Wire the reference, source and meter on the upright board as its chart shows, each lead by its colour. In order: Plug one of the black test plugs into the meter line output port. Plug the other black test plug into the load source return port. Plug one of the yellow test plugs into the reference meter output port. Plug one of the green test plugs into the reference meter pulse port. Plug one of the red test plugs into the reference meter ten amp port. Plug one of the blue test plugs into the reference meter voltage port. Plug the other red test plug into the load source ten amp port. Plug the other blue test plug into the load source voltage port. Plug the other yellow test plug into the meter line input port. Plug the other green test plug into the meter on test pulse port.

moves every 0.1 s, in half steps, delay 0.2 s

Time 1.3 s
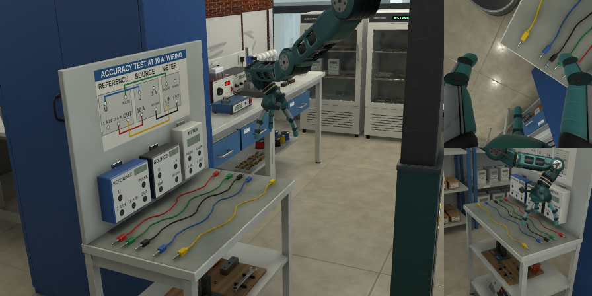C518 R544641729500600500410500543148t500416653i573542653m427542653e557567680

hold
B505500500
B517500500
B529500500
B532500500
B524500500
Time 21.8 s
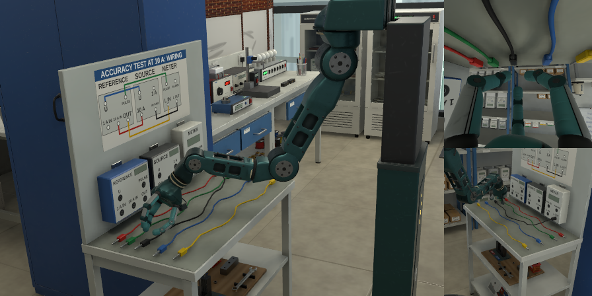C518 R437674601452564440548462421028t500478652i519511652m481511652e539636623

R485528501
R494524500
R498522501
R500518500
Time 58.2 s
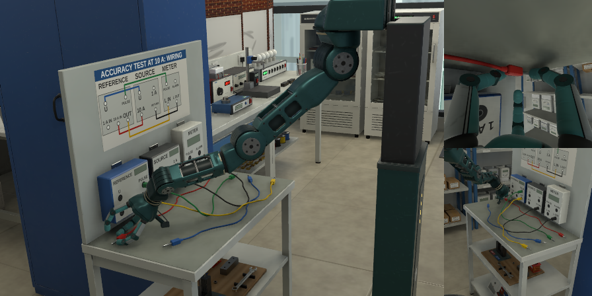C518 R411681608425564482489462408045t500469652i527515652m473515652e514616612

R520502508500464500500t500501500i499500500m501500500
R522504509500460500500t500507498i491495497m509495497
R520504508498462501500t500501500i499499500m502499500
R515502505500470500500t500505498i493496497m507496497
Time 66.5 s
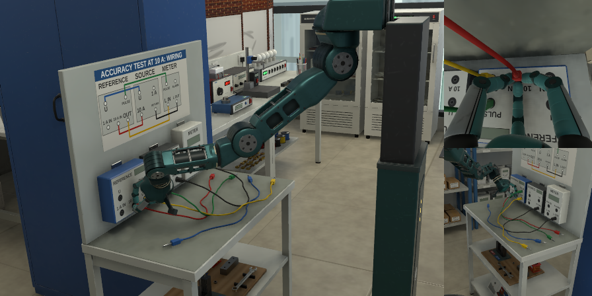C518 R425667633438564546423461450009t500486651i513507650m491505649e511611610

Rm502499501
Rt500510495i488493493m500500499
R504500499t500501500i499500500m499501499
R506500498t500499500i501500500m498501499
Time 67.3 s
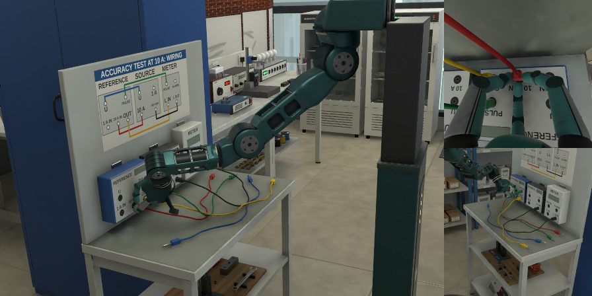C518 R426667632438564546423461450014t500483652i515509651m490506650e513614610

R511500496500484500500
R508498497500486500500
Rt500501499
hold
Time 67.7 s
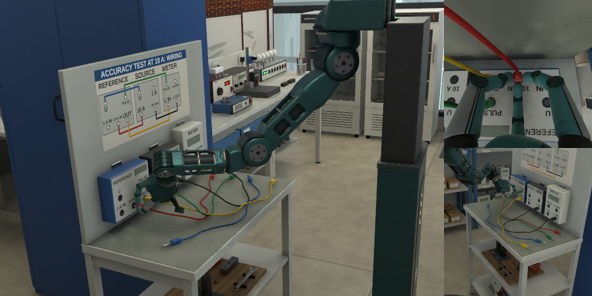C518 R428667631434564538429461441015t500482651i515509651m489506650e519621611

hold
Rt500497501i503502501m500500502
R498500501
hold
R500500500t500503499i495497498m504498498
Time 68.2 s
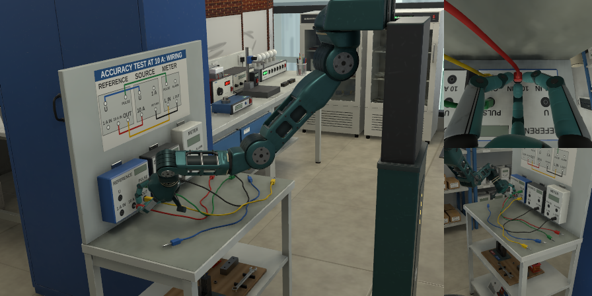C518 R428667631433564537430461440017t500481651i516509651m489507651e519621611

R502500499t500515493i481489489m517490488
Rt500503501i498499501m501500501
Rt500500501i501500501m499501502
Rt500511495i487493493m510494494
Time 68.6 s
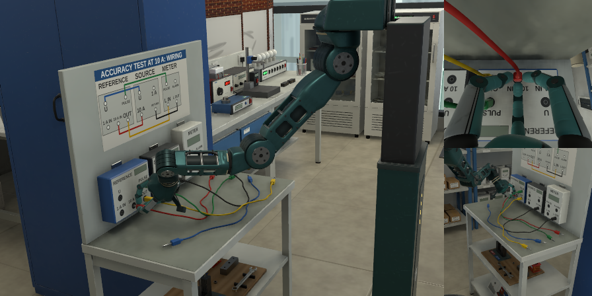C518 R428667631433564537430461440009t500484651i513507650m494503649e519621611

Rt500522486i474485480m524486479
Ri474485480m500500502
Rm500500503
Rm503499502
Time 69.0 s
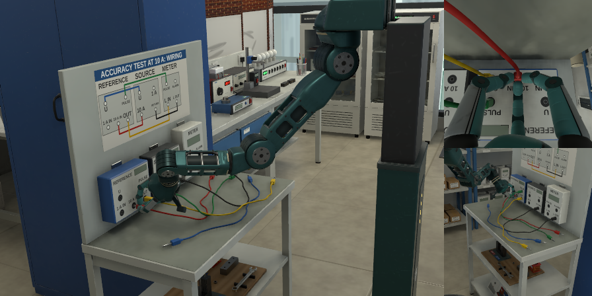C518 R428667631433564537430461440007t500485651i513507650m495503648e519621611

Rm503498501
Rm504498501
R500502500
hold
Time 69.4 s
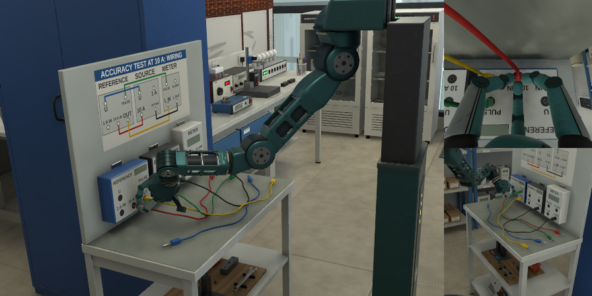C518 R428667631433564537430461440008t500485650i512507650m493504652e519621611

hold
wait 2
R495504504
R489504506
R486502507
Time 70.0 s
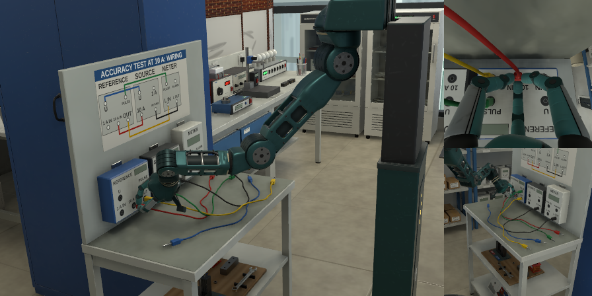C518 R428667631433564537430461440008t500485650i512507650m492504654e519621611

R482502510
R477504512
R473504514
R472502516
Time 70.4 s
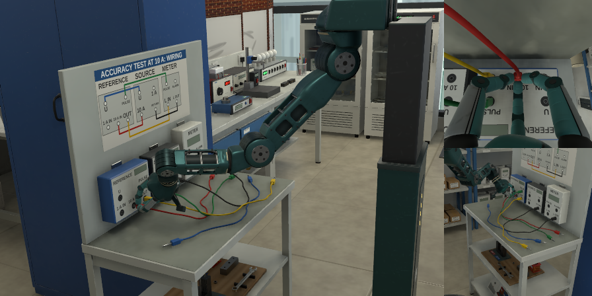C518 R428667631433565537430462440009t500485650i512507650m492505655e517619611

R470502517
R475502513
hold
hold
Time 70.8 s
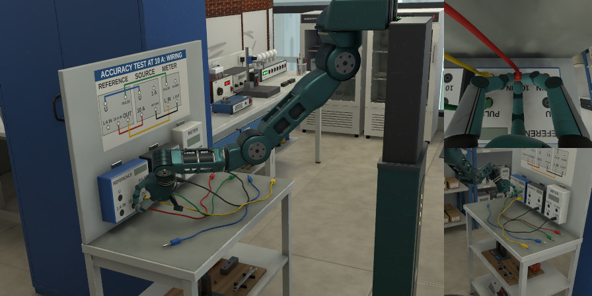C518 R425667632433565537430462440009t500485650i512507649m491505655e515617612

R486502507
R495502504
R504502499
R506500498
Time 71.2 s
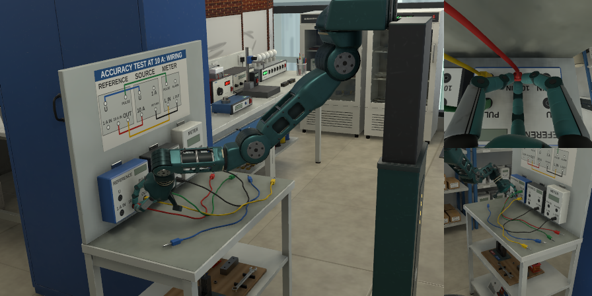C518 R425667632433565537430462440009t500485650i512507649m491505655e516618612

Rm499501498
R504500499m496502499
Rm494503499
Rt500515492i481489487m497502500
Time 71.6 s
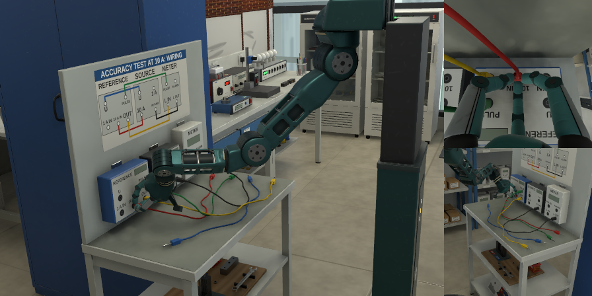C518 R425667632433564537430461440010t500485650i512507649m490506655e517619612

R506500498t500505497i493496496m501500500
R507498495t500499500i501500500m502499501
R511498494t500499500m501499501
R516494490t500499500i501501500m499500501
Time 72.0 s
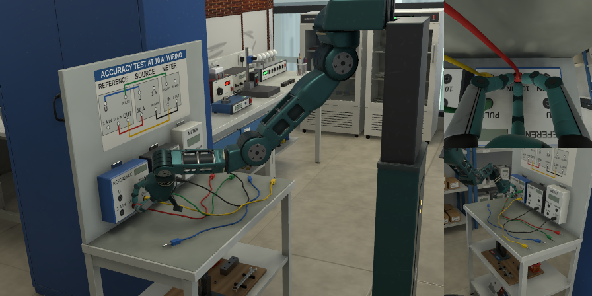C518 R425667632433564537430461440013t500484650i513507650m488507654e517619612

R528484484t500498500i501501500m498501500
R538470480500496500500t500495500i504502500m495503499
R539452480496482499500t500495501i505503501m493504498
R539438480493468498500i504502501m492505498
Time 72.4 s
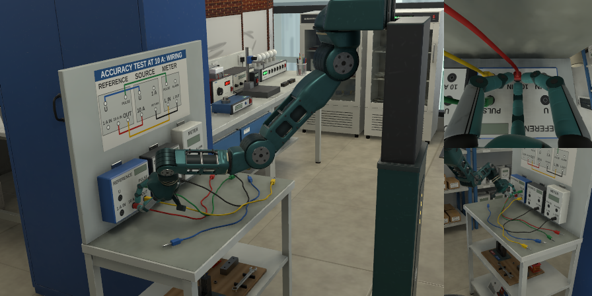C518 R430665629433565536430461440016t500482651i514508650m488507655e522624611

R547436471494454500500t500499501i502501502
R559444456495444504500i501501502m497502500
R570466439496442501500t500500501
R574490427497444497500
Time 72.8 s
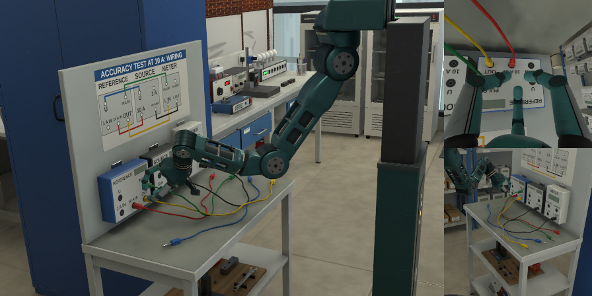C518 R440652622426566514449458425028t500478652i519511652m480511653e535634614

R570522427499442496500i501500500
R560552434499440498500
R537578455501444504500
R516594479505450509500
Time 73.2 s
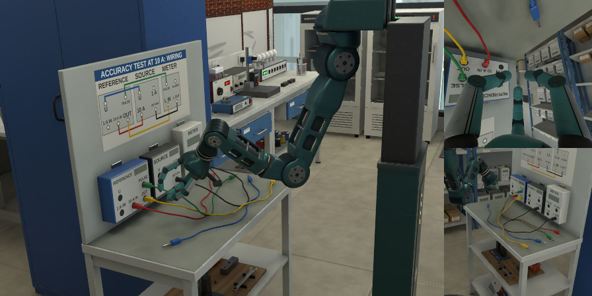C518 R456653606429567480485458411029t500478652i519511653m480512653e551641616

R504586494505460509500
R500566500503472508500
R498538501502486506500
hold
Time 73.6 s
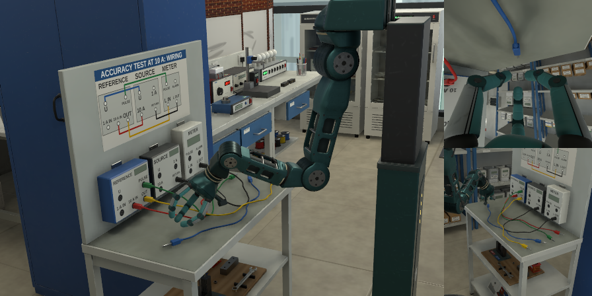C518 R459670601436565458519461410029t500478652i520511652m480512653e563644620

hold
hold
hold
hold
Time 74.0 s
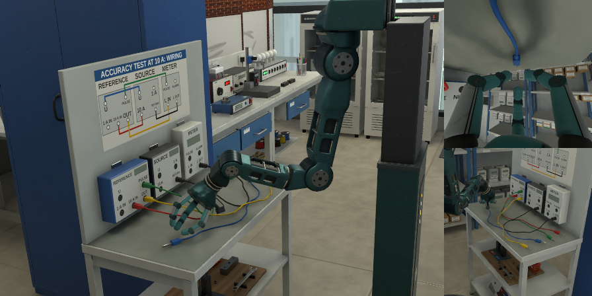C518 R459673601437564456523462411029t500478652i520511652m480512653e563644621

R498500501
R496500501
hold
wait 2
R494514496
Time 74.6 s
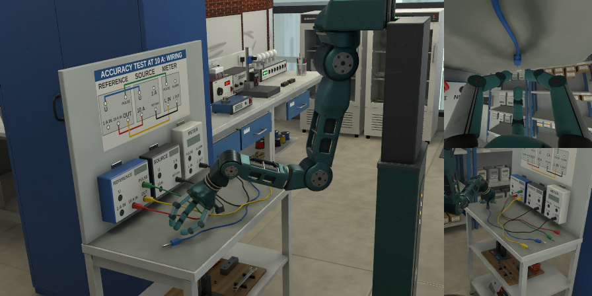C518 R459674601437564456523462411029t500478652i520511652m480512653e563644620

R489528493
R492530494
R497524499
R500522500
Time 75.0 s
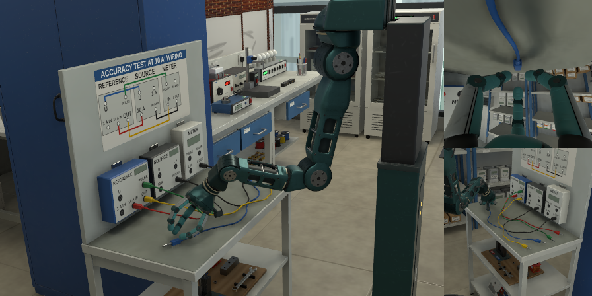C518 R457678600437564456523462410029t500478652i520511652m480512653e562644620

R500520500
R500512500
hold
Rt500499500
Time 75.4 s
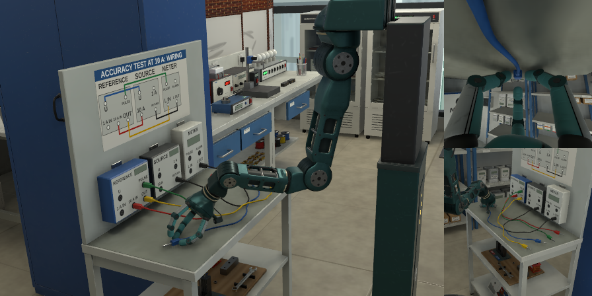C518 R457682600437564456523462411029t500478652i520511652m480512653e562644620

hold
Rt500502500i498499500m503498499
R500502500t500508500i493496500m508495499
R500504500t500504500i496498499m504498499
R500506500t500507497i489494495m511494495
Rt500515492i479488487m520488487
R500504500t500513494i483490491m517490491
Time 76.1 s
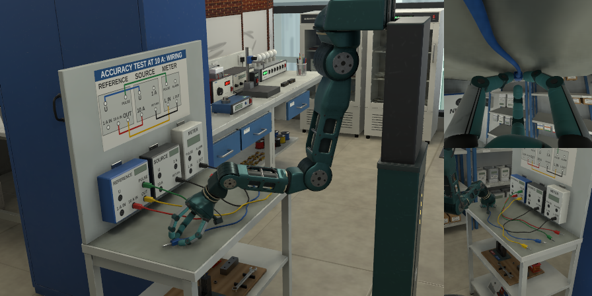C518 R457683600437564456523462410018t500483652i516509652m485509652e563644620

Rt500511495i485492492m510494495
Rt500514493i482489489m509495495
Rt500517491i478487486m512493492
Rt500518490i477487484m496502504
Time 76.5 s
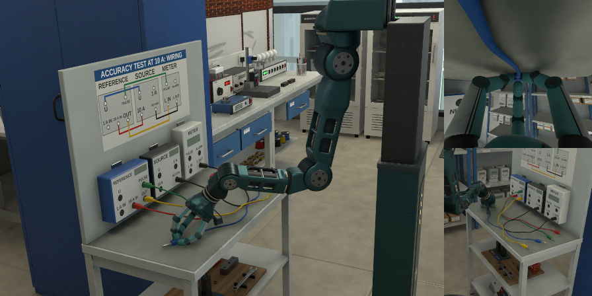C518 R457683600436564456523462411007t500485651i513508651m495503647e563644620

Rm493504505
Rm492505506
Rm491505505
Rm499500501
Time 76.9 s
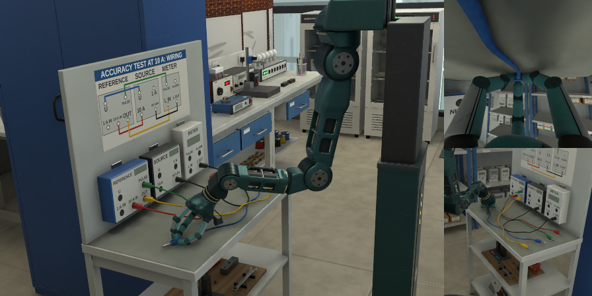C518 R457683600437564456523462411011t500486651i513508651m490506651e563644620

Rm503498498
hold
hold
hold
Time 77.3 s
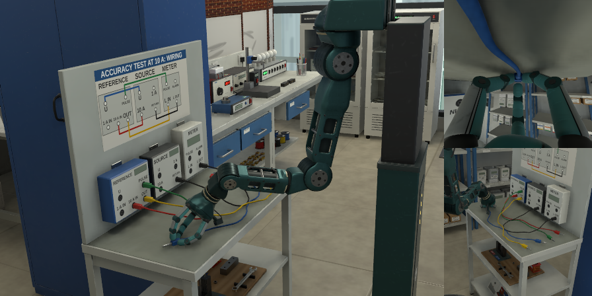C518 R457683600437564457523462410011t500486651i513508651m490506651e563644620

hold
R500478500
R500456500
R499444498500504500500
R501438497499508498500
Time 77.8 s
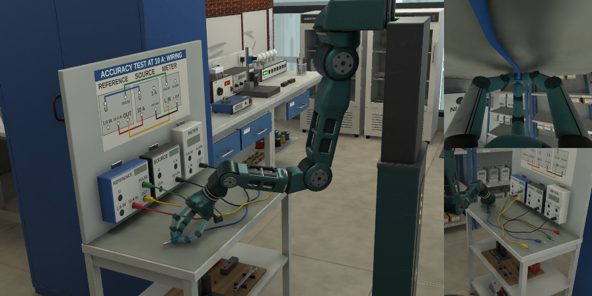C518 R457678600437564457522462410010t500486651i513507651m490506651e562644620

R503422497495522493500
R504408494492536490500
R502396493492546496500
R492396496496552506500
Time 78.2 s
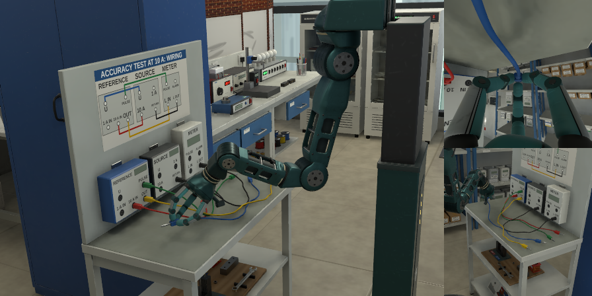C518 R458662600433566465506458409010t500486651i513507651m490506651e557643618

R460424508498552511500
R426462524500554511500
R408502535498558507500
R409530536496560501500
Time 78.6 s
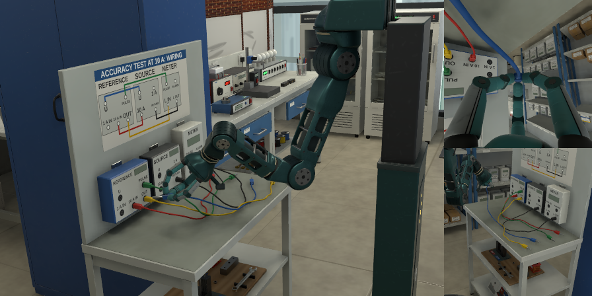C518 R450645603420560494473456414010t500486651i513507651m490506651e543637610

R424540531501556496500
R441534525505550490500
R460524518505538490500
R473514514506526492500
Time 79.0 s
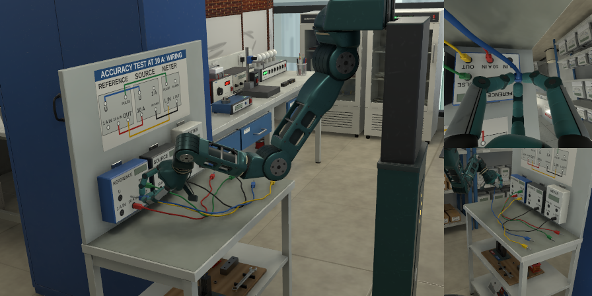C518 R433653611426562527439457433010t500486651i513507651m490506651e525625604

R487506507502512495500
hold
hold
hold
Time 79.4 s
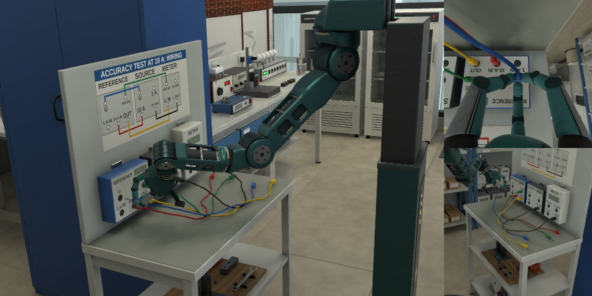C518 R429655613433564537430461440010t500486651i513507651m490506651e518617602

R500500500
hold
hold
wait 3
R486500509
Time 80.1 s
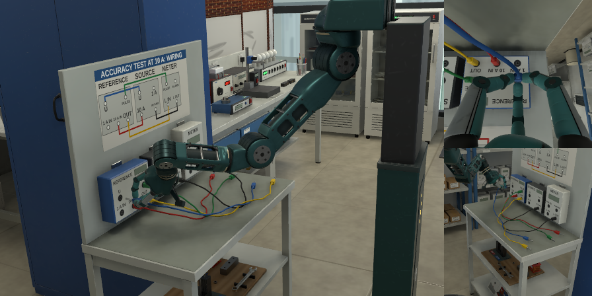C518 R429655613432564537430461440010t500486651i513507651m490506651e518618602

R474500516
R470500517
R473502514499500498500
R477500512
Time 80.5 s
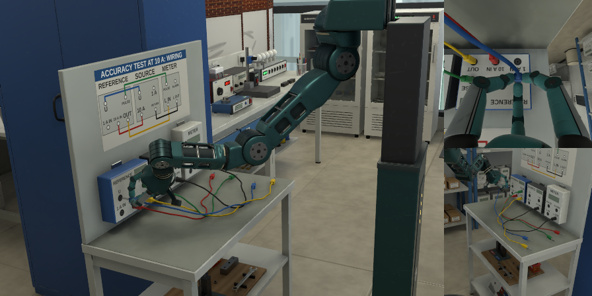C518 R425655615432564537430461440010t500486651i513507651m490506651e514614603

R479498512
R477498512
R471498514
R471500514
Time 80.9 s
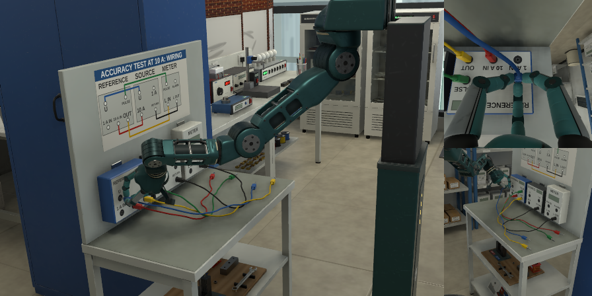C518 R420655618433565537430462440010t500486651i513507651m490506651e510608604

R468496518
R471498514
R482498509
R496498501m501500499
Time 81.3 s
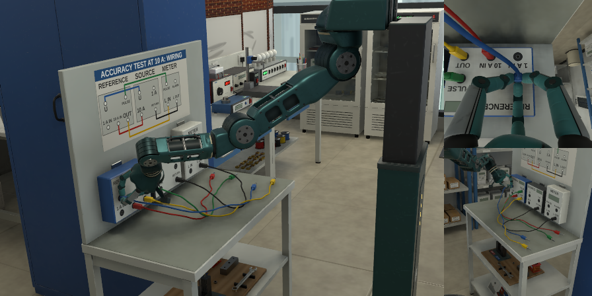C518 R417655619434565537430463440009t500485651i513507650m491505650e506602604

R505498496
R507500495
hold
hold
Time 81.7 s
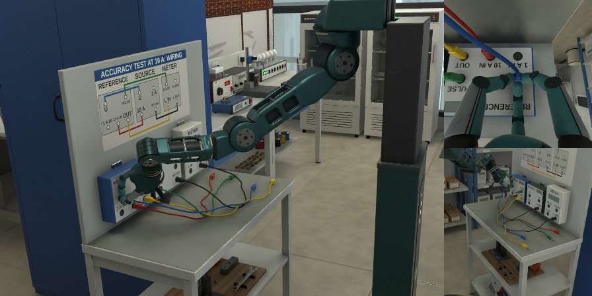C518 R418655619433565537430462440009t500486651i513507651m492505650e508606604

R506498498t500513493i483490489
R507498495t500505498i494496497
R513498493t500499500i501500500m499500500
R519494489t500499500m498501500
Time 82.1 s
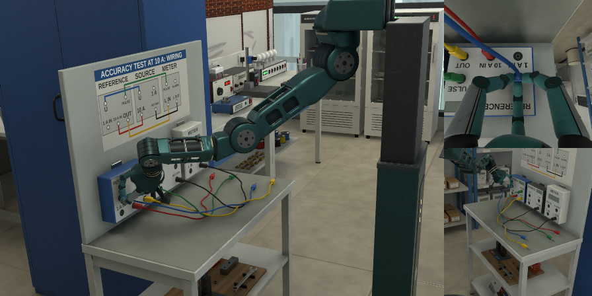C518 R418655619433564537430461440009t500485651i513508651m492505649e508607604

R534484482501500502500t500499499i501501499
R546474480498500505500t500498499i501501499m497502500
R552474486493500515500t500493500i506503500m491505501
R552476492490498525500t500490501i508505501m488507502
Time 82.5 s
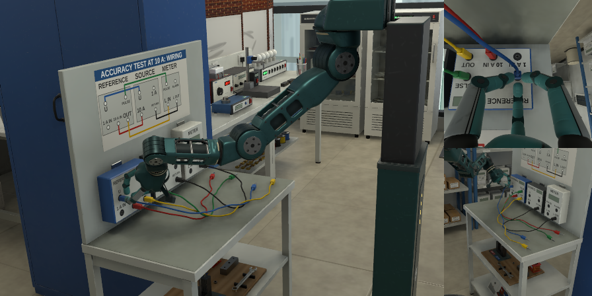C518 R425651615432564536431460440013t500483651i514508651m490506649e515614603

R558478496486498533500i508505502m489507503
R570474505482500540500t500495501
R580472516478502546500m496502501
R582476545476512540500
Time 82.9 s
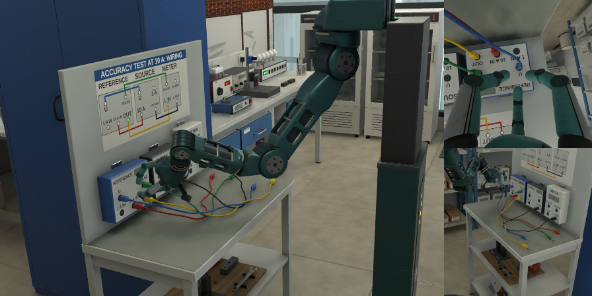C518 R437645614418549529444439445035t500474652i523513652m478512652e533631607

R575486580472522529500m498501500
R563496601468530522500
R555504608466534518500
R553504608466536516500
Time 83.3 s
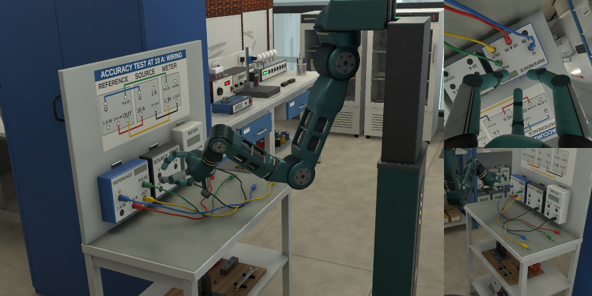C518 R454641630412535533455417468038t500473652i523514652m476514652e551641617

R553502608466538516500
R553502607464540519500
R551504607462542520500
R551504609462544518500
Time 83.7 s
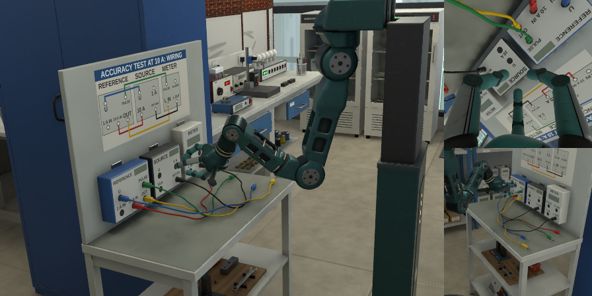C518 R466642654419534548463407504038t500473652i523514652m476514652e560644624

R551502609462542518500
R551502607464542519500
R551502607464544519500
R551502609464542519500
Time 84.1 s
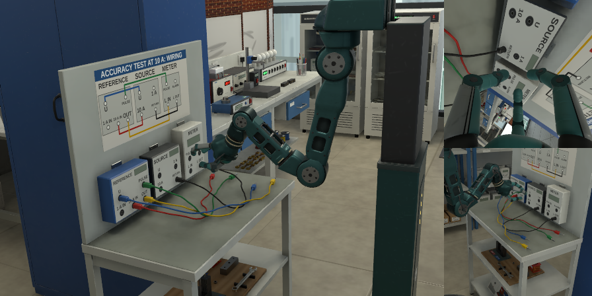C518 R478643678432539562484410540038t500473652i523514652m476514652e563644629

R551504609467540520500
R547512609467542520500
R538524607466544518500
R519550595466542518500
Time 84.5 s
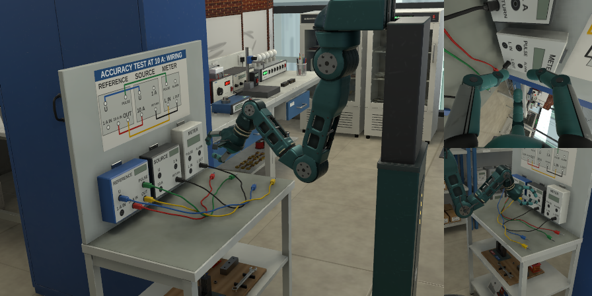C518 R490645702446548569514424563038t500473652i523514652m476514652e562643637

R498578579467540520500
R484594563471540525500
R478594552476538528500
R482578538483532523500
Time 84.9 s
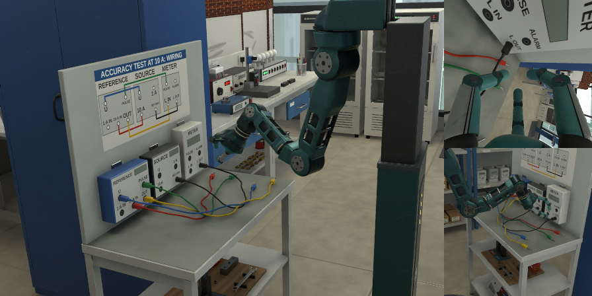C518 R491660721460558571546446570038t500473652i523514652m476514652e561641644

R486556526489522517500
R490534514494512508500t500499501
Rt500497501
R496508501t500496502
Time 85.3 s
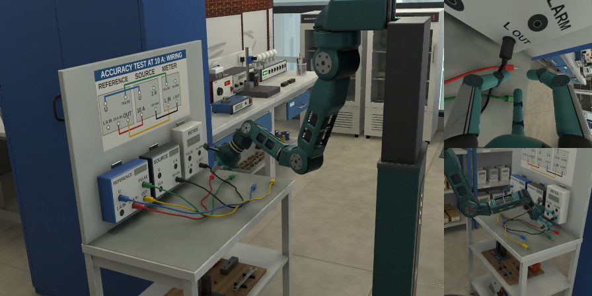C518 R489672727465560572565461565037t500475651i523514652m476514652e560640646

hold
Rt500496502
Rt500496501
Rt500496501
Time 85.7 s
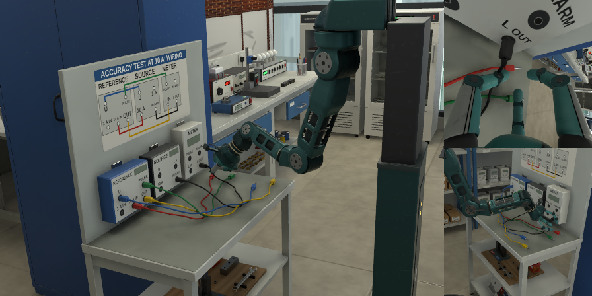C518 R488673727465560572565461565037t500474652i523514652m476514652e560640646

Rt500496501
Rt500496501
R496508501
R482514510501502497500
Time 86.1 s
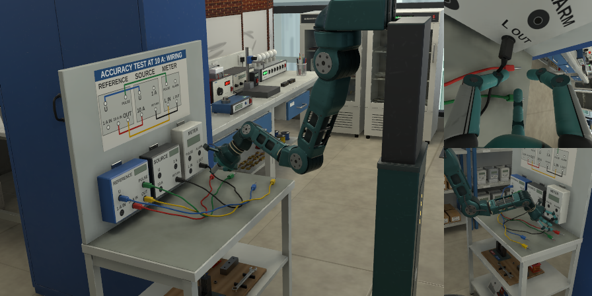C518 R488673727465560572565461565038t500473652i523514652m476514652e560640646

R469520520
R463524522501502497500t500496502
R464526523
R471524519504502499500t500494502
